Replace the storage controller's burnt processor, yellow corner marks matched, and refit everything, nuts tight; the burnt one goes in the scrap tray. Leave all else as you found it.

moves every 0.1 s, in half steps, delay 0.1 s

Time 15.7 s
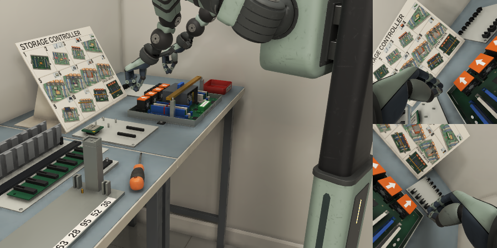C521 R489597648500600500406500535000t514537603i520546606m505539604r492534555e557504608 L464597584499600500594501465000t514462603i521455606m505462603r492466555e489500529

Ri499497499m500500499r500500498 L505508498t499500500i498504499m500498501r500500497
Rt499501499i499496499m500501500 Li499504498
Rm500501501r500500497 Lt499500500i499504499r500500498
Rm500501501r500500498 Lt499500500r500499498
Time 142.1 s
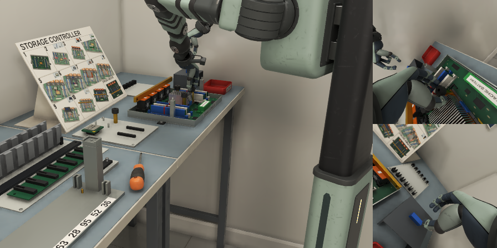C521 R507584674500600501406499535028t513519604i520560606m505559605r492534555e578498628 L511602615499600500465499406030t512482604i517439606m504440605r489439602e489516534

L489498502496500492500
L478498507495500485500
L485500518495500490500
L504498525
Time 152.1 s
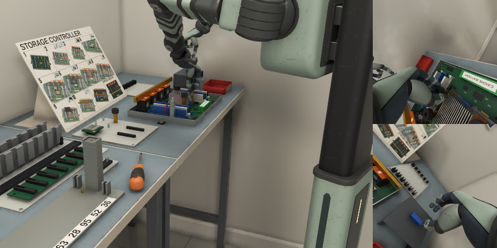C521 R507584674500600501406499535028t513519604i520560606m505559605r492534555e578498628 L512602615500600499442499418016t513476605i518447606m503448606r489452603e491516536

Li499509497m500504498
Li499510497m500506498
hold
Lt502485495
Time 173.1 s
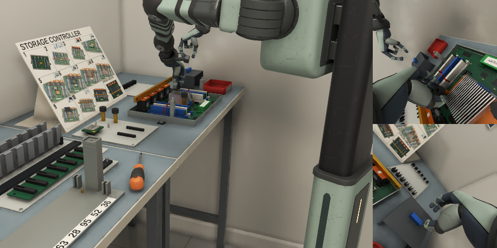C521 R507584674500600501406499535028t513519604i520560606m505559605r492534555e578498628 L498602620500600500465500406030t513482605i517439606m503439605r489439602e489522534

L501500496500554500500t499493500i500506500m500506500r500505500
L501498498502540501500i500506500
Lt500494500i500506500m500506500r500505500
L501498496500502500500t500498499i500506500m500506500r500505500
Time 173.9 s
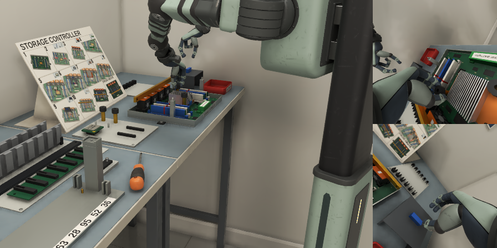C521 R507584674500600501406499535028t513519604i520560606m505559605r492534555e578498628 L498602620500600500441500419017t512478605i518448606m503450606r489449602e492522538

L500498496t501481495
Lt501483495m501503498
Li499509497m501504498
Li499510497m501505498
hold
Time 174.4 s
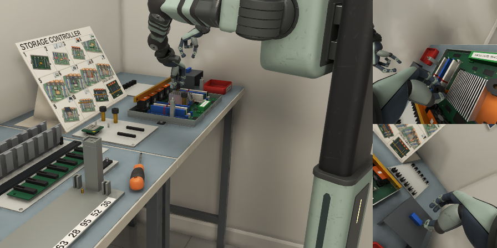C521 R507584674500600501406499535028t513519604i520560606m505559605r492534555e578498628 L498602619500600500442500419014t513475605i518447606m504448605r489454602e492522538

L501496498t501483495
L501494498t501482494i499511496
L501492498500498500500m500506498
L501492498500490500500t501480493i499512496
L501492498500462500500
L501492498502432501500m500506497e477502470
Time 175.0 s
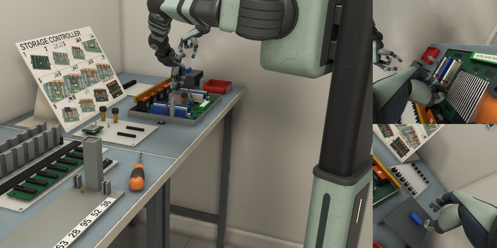C521 R507584674500600501406499535028t513519604i520560606m505559605r492534555e578498628 L498602619500600499448499415014t513475605i518448606m503449605r489454602e491522538

L501492498502414501500e481504476
Re495506502 L500492500500406500500e497504497
L500494500500402500500e512506519
L501502496498400499500
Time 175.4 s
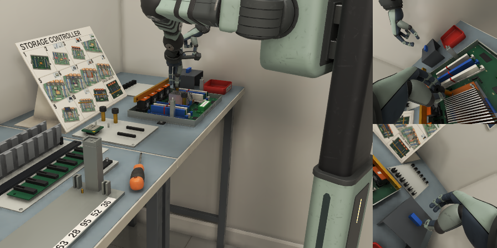C521 R507584674500600501406499535028t513519604i520560606m505559605r492534555e578498628 L498601620500600500511500401013t512474605i518447606m503449605r489454602e488521533

L501498498499402502500
L501498498499410502500
L501500496499444502500
L502500494500478500500
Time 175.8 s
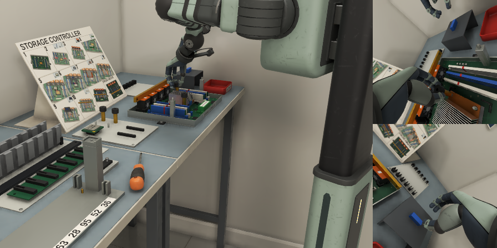C521 R507584674500600501406499535028t513519604i520560606m505559605r492534555e578498628 L498600620499600500570500429013t512474605i518447606m503449605r489454602e496523543

L500500494500496500500t503484495i499511496m501505498
Lt502486496i499510497
hold
L501498498t502486496
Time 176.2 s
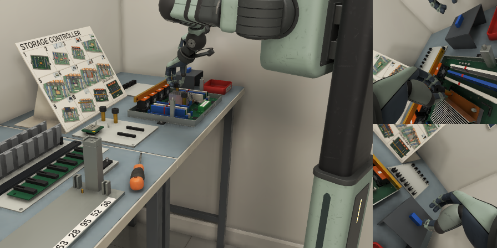C521 R507584674500600501406499535028t513519604i520560606m505559605r492534555e578498628 L498601619499600500574500432014t512474605i518447606m503448605r489454602e498524545

L501490498
L501474498
L496452492e491484495
L491430484500502500500e485466484
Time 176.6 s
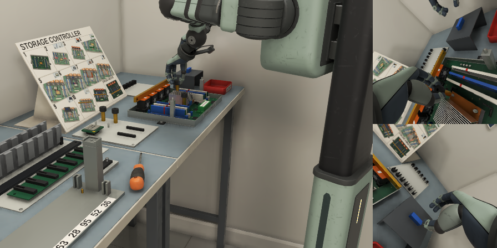C521 R507584674500600501406499535028t513519604i520560606m505559605r492534555e578498628 L498597620499600499573500432014t513475605i517447606m503449605r489454602e498523545

L477430464500504500500e468460465
L455452438500508500500e445468435
L441478418500510500500e435486418
L437492412502510501500e436498403
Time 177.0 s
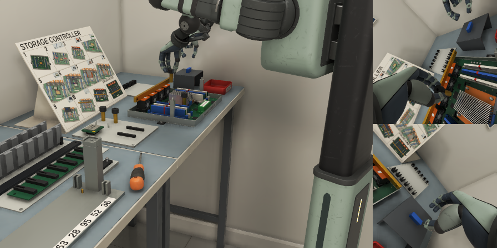C521 R507584674500600501406499535028t513519604i520560606m505559605r492534555e578498628 L490585610499600500570501429014t513475605i517447606m503449605r489454602e491515536

L437500412502512501500
L438500415500512500500
L438500415500512500500
L438500415500512500500e472508391
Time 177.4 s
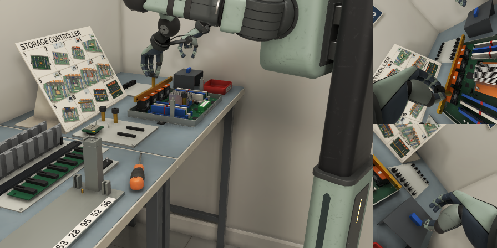C521 R507584674500600501406499535028t513519604i520560606m505559605r492534555e578498628 L476585592499600500564501423014t513475605i517447606m503449605r489454602e478514514

L438500415500510500500e482514395
L437500412500510500500e491516394
L435500412502510501500
L436500414502512501500
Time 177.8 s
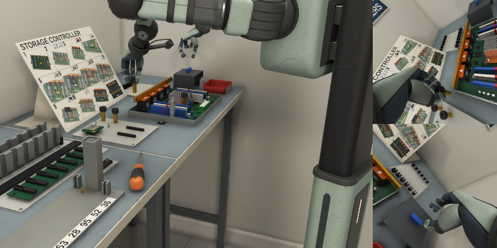C521 R507584674500600501406499535028t513519604i520560606m505559605r492534555e578498628 L462585573499600501557501418014t513475605i517447606m503449605r489454602e474517490

L439506417499512502500
L441518418499510502500
L452538433500508500500
L470566459500506500500
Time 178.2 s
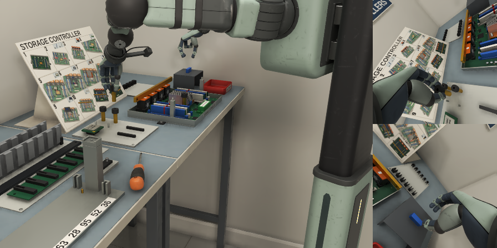C521 R507584674500600501406499535028t513519604i520560606m505559605r492534555e578498628 L449588555499600502551502414014t513475605i517447606m503449605r489454602e476519470

L488572481t501484495i500511496
L498554495
L502528501e498520506
L504510500t502484495e499512504
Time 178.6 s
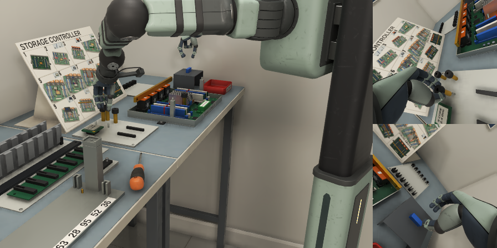C521 R507584674500600501406499535028t513519604i520560606m505559605r492534555e578498628 L446602551499600501549502413014t512475605i518448606m503449605r489454602e477524467

hold
hold
hold
hold
hold
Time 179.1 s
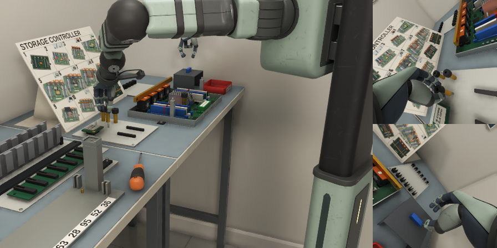C521 R507584674500600501406499535028t513519604i520560606m505559605r492534555e578498628 L446603551499600501549502413014t512474605i519448606m503449605r489454602e477525467

L502498505
hold
Lt504484495
hold
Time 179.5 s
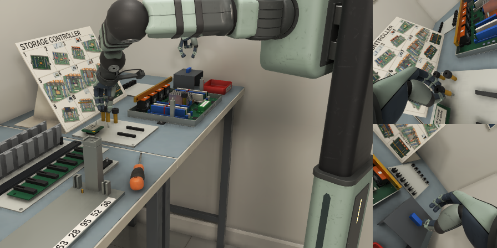C521 R507584674500600501406499535028t513519604i520560606m505559605r492534555e578498628 L446603552499600501549502413014t512474605i519448606m503449605r489454602e477525468

hold
L504500500
L504502500i498511496
L503504499t502483494
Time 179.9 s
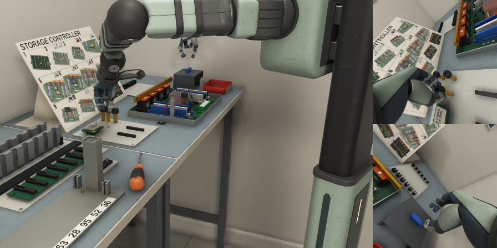C521 R507584674500600501406499535028t513519604i520560606m505559605r492534555e578498628 L446603552499600501549502413014t513475605i519448606m503449605r489454602e477525468

L503504499i499512496
L503506499t502482494
L502508501
L502510501
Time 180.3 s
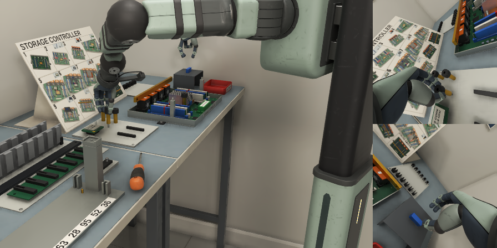C521 R507584674500600501406499535028t513519604i520560606m505559605r492534555e578498628 L446604552499600501549502413013t514474605i519448606m503449605r489454602e477526468

L503512499t502482494i498513495
L503510499
L503508499t502481494
hold
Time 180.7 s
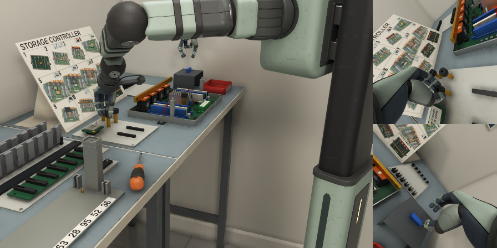C521 R507584674500600501406499535028t513519604i520560606m505559605r492534555e578498628 L446607552499600501549502413014t514474605i518448606m503449605r489454602e476527469

hold
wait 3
L503498497
hold
hold
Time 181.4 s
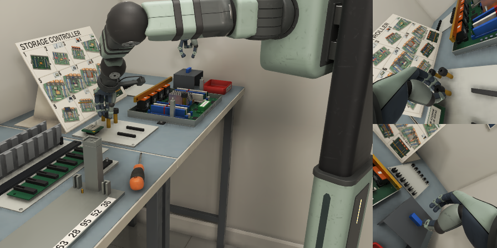C521 R507584674500600501406499535028t513519604i520560606m505559605r492534555e578498628 L446608552499600501549502413014t514474605i517448606m503449605r489454602e476527469

hold
Lt500490497i500507498m500503499
Lt500501500i500501500m500501500
Li500499500m500499500r500499500
hold
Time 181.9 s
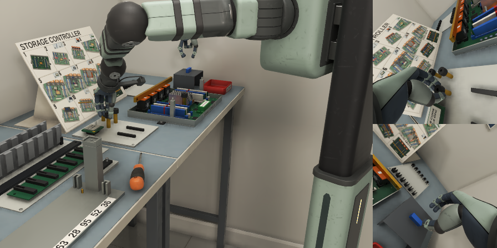C521 R507584674500600501406499535028t513519604i520560606m505559605r492534555e578498628 L446608551499600501549502413015t513475605i518447606m503448605r489454602e476527469

Lt500500499i500499500m500498500r500498500
Lt500501500i500499500r500498500
Lt500505500i500495500m500495500r500494500
Lt500507500i499492499m500491500r500488500
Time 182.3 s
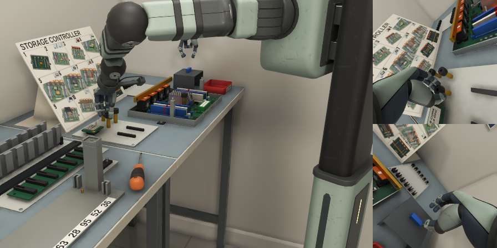C521 R507584674500600501406499535028t513519604i520560606m505559605r492534555e578498628 L446608551499600501549502413018t513477605i518445606m503446605r489452602e476527469

Lt500505500i500494500m500493500r500488500
Li500497500m500496500r500491500
Lt499500500
Li500501500
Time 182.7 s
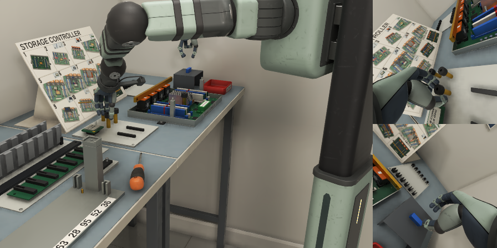C521 R507584674500600501406499535028t513519604i520560606m505559605r492534555e578498628 L446608551499600501549502413031t513482605i517438606m503439605r489440602e476527469

L502492501
L502478501
L506456502500502500500
L514434507500504500500
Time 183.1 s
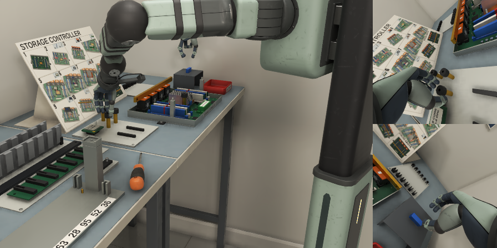C521 R507584674500600501406499535028t513519604i520560606m505559605r492534555e578498628 L446605552499600501549502413031t512482605i518439606m503439605r489439602e476526469

L534436523500512500500
L559460541500524500500
L577480557498532499500e490494539
L580492560498534499500e488502549
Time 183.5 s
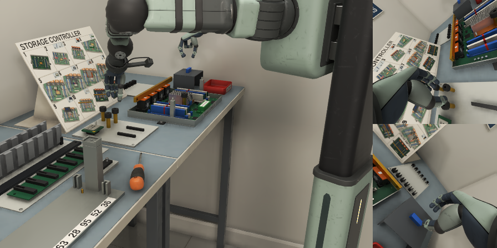C521 R507584673500600501406499535028t513519604i520560606m505559605r492534555e578498628 L456594558499600501537502407030t512482605i517439606m503439605r489439602e476521469

L583498559500534500500e489502552
L585498559500534500500e491498559
L585500559500534500500e492502567
L583500559500534500500
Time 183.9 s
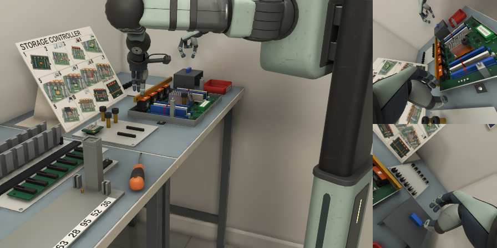C521 R507584674500600501406499535028t513519604i520560606m505559605r492534555e578498628 L473594572499600501512501401030t512482605i518439606m503439605r489439602e474521480

L583498559500536500500
L583500559498536499500
L581498558500534500500
L582498556500532500500e511506574
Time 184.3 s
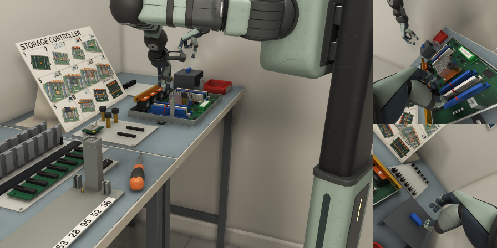C521 R507584674500600501406499535028t513519604i520560606m505559605r492534555e578498628 L491594585500600500485500401030t512482605i518439606m503439605r489439602e474520495

L571510550500528500500
L554530537500522500500
L533540521500514500500
L514538507500506500500
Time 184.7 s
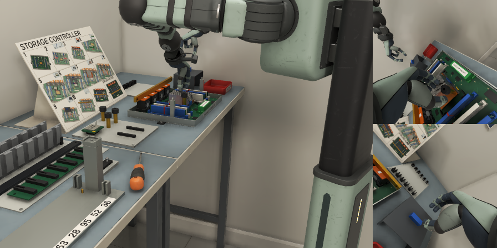C521 R507584674500600501406499535028t513519604i520560606m505559605r492534555e579499628 L504598595500600500466499406030t512482605i518439606m503439605r489439602e476522510

L503526499
hold
hold
hold
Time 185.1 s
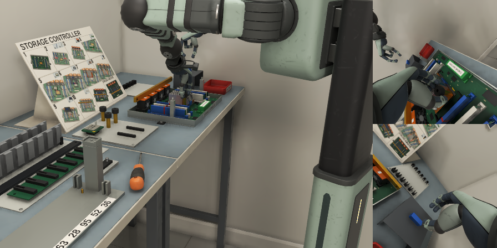C521 R507584674500600501406499535028t513519604i520560606m505559605r492534555e579499628 L505603596500600499465499406030t512482605i518439606m503439605r489439602e477526513

hold
hold
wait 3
L484498503498500493500
L473498509495500485500
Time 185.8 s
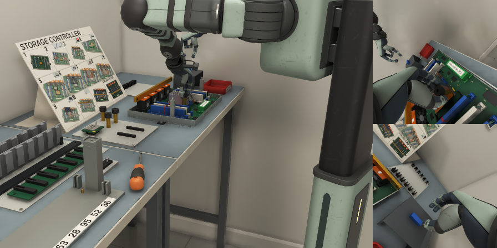C521 R507584674500600501406499535028t513519604i520560606m505559605r492534555e579499628 L505603596500600499465499406030t512482605i518439606m503439605r489439602e477526513

L482498521
L505498527
L544498503
L571498471500500500500
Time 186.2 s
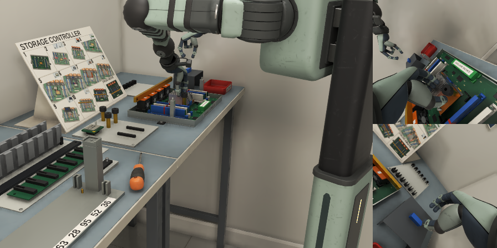C521 R507584674500600501406499535028t513519604i520560606m505559605r492534555e579499628 L503603600506600497465499406031t512482605i517439606m503439605r489439602e478526516

L554498441t506498500
L512496434t509493500e483504449
L452498469t503498500e487504465
L416502518e500500506
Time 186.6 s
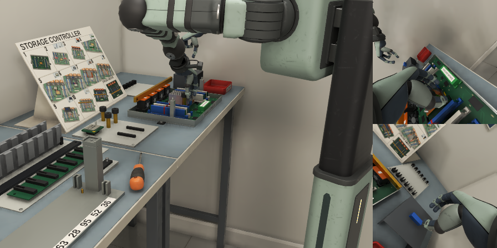C521 R508584674500600501406499535028t513519604i520560606m505559605r492534555e579498628 L510602590506600498464500407030t513482605i518439606m503439605r489433603e476526510

L440502552t499500500r500508499e512502543
L491502559m500507499e516506559
L551500523m500502500r500501500e512504537
L577496476e499506497
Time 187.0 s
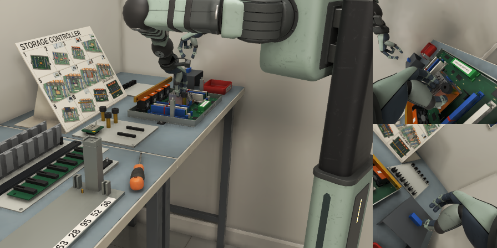C521 R506584674500600501406500535028t513519604i520560606m505559605r492534555e579499628 L502603600507600497465499406030t512482605i518439606m503439605r489439602e478526515

L557494440t504499500
L514496435t509494500
L450498473t503498500
L416502520t501499500
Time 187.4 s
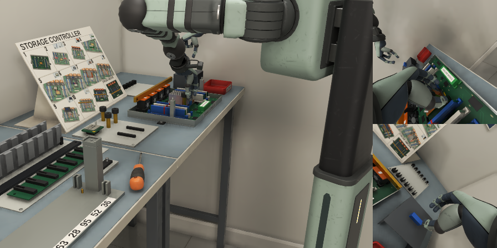C521 R508583673499600501406499535028t513519604i520560606m505559605r492534555e579498628 L510602590506600498464500407030t513482605i518439606m503440606r490433603e476526509

L438504552t499500500r500508499
L491504559m499506498
L552498521r500501500e511506534
L577494476e498506499
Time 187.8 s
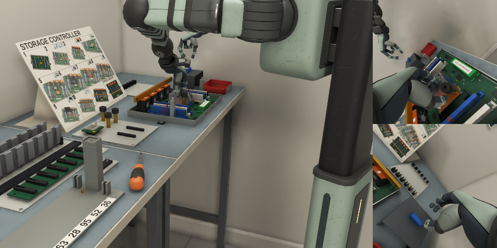C521 R506584674500600501406500535028t513519604i520560606m505559605r492534555e579499628 L502603600507600497465499406030t512482605i518439606m503440605r489440602e478526516

L557494440m500499500r500499500e487506465
L512494434t508494500
L450500473t502498500
L416502520
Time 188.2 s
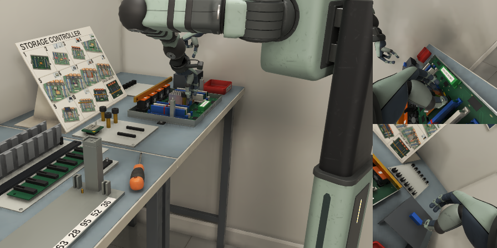C521 R508583673499600501406499535028t513519604i520560606m505559605r492534555e579498628 L510602590506600497464500407030t513482605i518439606m503439605r490433603e476526509

L440504552m500501500r499508499
L491504559m499507499
L551500523m500502500r500501500e510510536
L577494476e498506499
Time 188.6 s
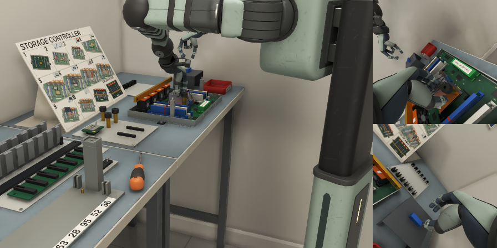C521 R506584674500600501406500535028t513519604i520560606m505559605r492534555e579499628 L502603600507600497465499406030t513482605i518439606m503440605r489439602e478526516

L557494440e487506465
L511494436t508494500
L451500471t502498500
L416500520
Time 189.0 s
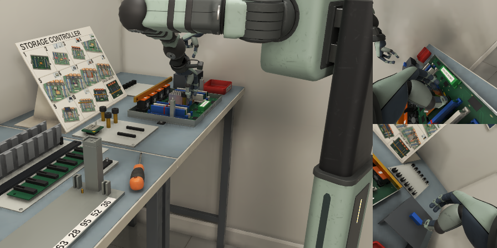C521 R508583673499600501406499535028t513519604i520560606m505559605r492534555e579498628 L510602590506600497464500407030t513482605i518439606m503440605r490434603e476526509

L438502552r499508499
L490502560m499506499
L551500523e513508535
L577496476e499508497
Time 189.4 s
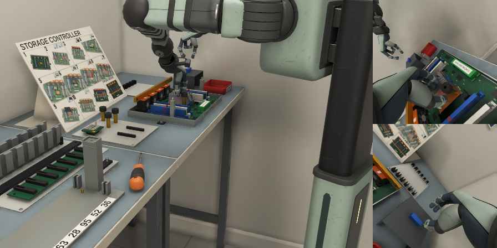C521 R506584674500600501406500535028t513519604i520560606m505559605r492534555e579499628 L502602600507600497465499406030t513482605i518439606m503439605r489439602e478526516

L557494440e487504465
L514496435t508494500e484500451
L451498471t502498500e489498468
L415500517r500502500e499500504
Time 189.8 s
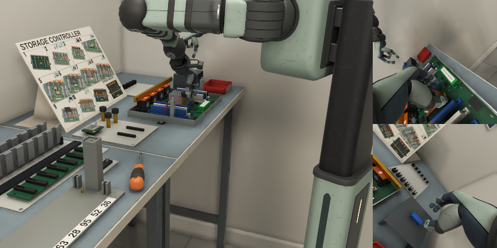C521 R508583674499600501406499535028t513519604i520560606m505559605r492534555e579498628 L510601590506600497464500407030t513482605i518439606m503440605r489434603e476526509

L433504537r500508499
L477504534499498502500
L521500512504500508500
L537498492506498513500r500499500
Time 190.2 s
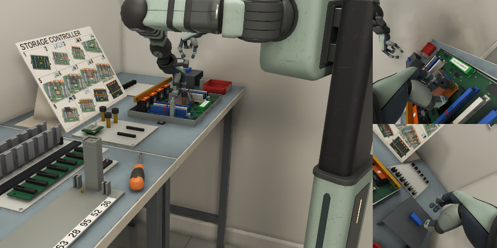C521 R506584674500600501406500535028t513519604i520560606m505559605r492534555e579499628 L500602597506600497464499407030t513482605i518439606m503439605r490439602e477526513

L528496489505500510500r500499500
L510498495
hold
hold
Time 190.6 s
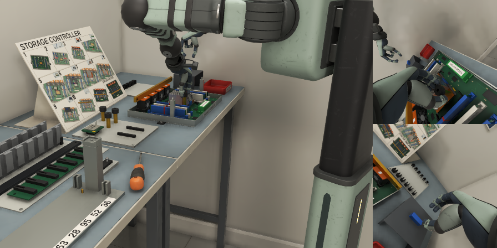C521 R507584674500600501406499535028t513519604i520560606m505559605r492534555e579498628 L505602596500600500464500407030t513482605i518439606m503440605r490439602e477525513

hold
hold
L528496489496500492500
L546494479494498487500
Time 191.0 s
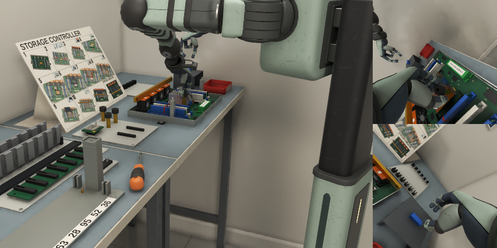C521 R507584674500600501406499535028t513519604i520560606m505559605r492534555e579499628 L505602596501600499464499407030t513482605i518439606m503440605r490439602e477526513

L532496467497500490500
L499498463
L451500488e494502483
L418500520r500504499e502504507
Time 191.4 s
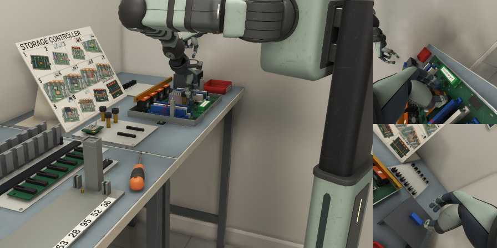C521 R507584674500600501406499535028t513519604i520560606m505559605r492534555e579499628 L509602590507600497464500407030t513482605i518439606m503440605r490433603e476526509

L441502549r500508499e511506540
L492502557r500503500e516504559
L548500525r500501500e512502537
L577496477r500499500e499506497
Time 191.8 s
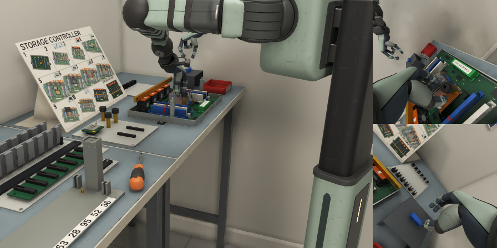C521 R507584674500600501406500535028t513519604i520560606m505559605r492534555e579499628 L502602600507600497464500407030t513482605i518439606m503439605r490440602e478526515

L558494443500500500500
L513494437t507494500
L451498471t502498500
L416502518
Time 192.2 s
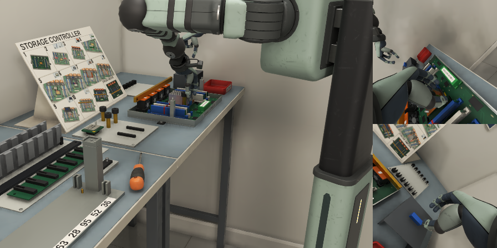C521 R508583674499600501406499535028t513519604i520560606m505559605r492534555e579498628 L510601590507600497464500407030t513482605i518439606m503440605r490434603e476526509

L438504552r499508499
L489504558
L550500521r500501500e509510533
L577496476e497512497
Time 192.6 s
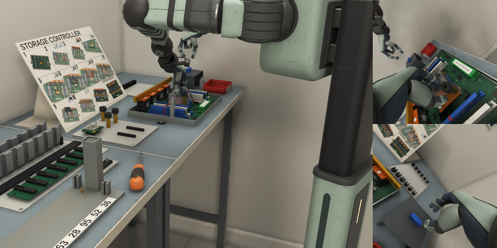C521 R506584674500600501406500535028t513519604i520560606m505559605r492534555e579499628 L502602600507600496464499407030t513482605i518439606m503439605r489439602e478526516

L558494441t503499500
L513494437t507495500
L450498473t502499500
L415502517
